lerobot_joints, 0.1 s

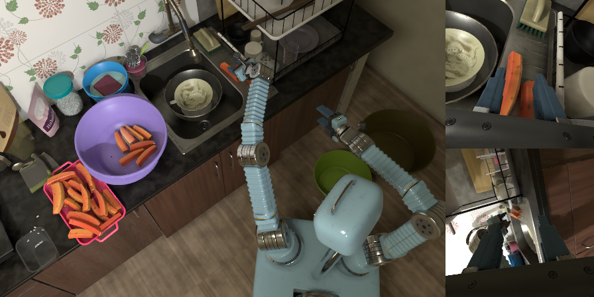R joints -107 5 -66 108 -34 15 -64, 484 70 111, 75 56 -36, -29 -20 -93, 50. L joints 9 36 23 44 -76 66 -119, 724 444 66, 59 57 -57, 75 -65 13, 40. Torso joints 241. Camera -379 251 1370, 47 12 -88, 15 -99 -6
{"right_j1.pos": -107.3, "right_j2.pos": 5.1, "right_j3.pos": -65.9, "right_j4.pos": 108.0, "right_j5.pos": -34.2, "right_j6.pos": 15.4, "right_j7.pos": -64.1, "right_grip.pos": 53, "left_j1.pos": 8.8, "left_j2.pos": 36.0, "left_j3.pos": 23.4, "left_j4.pos": 44.2, "left_j5.pos": -75.8, "left_j6.pos": 65.6, "left_j7.pos": -119.3, "left_grip.pos": 43, "t1.pos": 241.1}

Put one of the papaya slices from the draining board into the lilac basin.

{"right_j1.pos": -107.3, "right_j2.pos": 5.1, "right_j3.pos": -65.9, "right_j4.pos": 108.0, "right_j5.pos": -34.2, "right_j6.pos": 15.4, "right_j7.pos": -64.1, "right_grip.pos": 53, "left_j1.pos": 9.1, "left_j2.pos": 39.2, "left_j3.pos": 20.7, "left_j4.pos": 41.9, "left_j5.pos": -80.2, "left_j6.pos": 61.2, "left_j7.pos": -121.7, "left_grip.pos": 43, "t1.pos": 241.1}
